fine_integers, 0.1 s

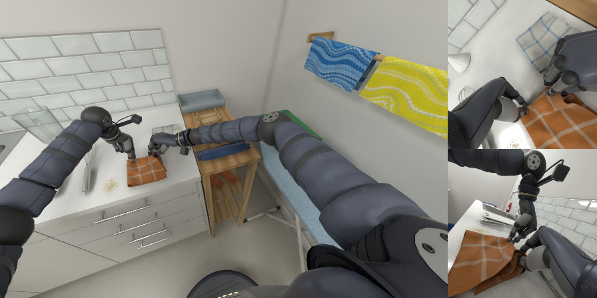R 649 105 942, 7 64 -76, 44 66 60, 0, tips 15 37 125, 17 52 126, 6 45 63, -10 42 56, -22 42 51. L 658 180 939, -35 0 -94, -94 1 35, 0, tips 13 -37 125, 17 -52 126, 6 -45 63, -10 -43 56, -22 -42 51. Base. Head -20 46. Camera 126 -27 1432, 66 -24 -72, -34 -94 0
64890,10540,94156,-6887,-27789,-10430,0,1463,3743,12528,1666,5192,12578,646,4488,6252,-969,4243,5601,-2174,4161,5105,65759,17998,93918,20201,-20323,-3632,0,1267,-3708,12531,1653,-5175,12571,642,-4487,6296,-1026,-4317,5588,-2200,-4188,5080,0,0,0,-3503,7975

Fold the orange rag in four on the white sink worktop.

65519,10532,94074,-8007,-27271,-10198,0,1747,6359,11481,2127,2772,11462,644,4488,6290,-989,4312,5561,-2117,4088,5122,65978,17957,93780,19952,-20065,-4095,0,1792,-6427,11460,2114,-2746,11455,643,-4460,6308,-1066,-4289,5552,-2159,-4182,5076,3,0,0,-3505,7974
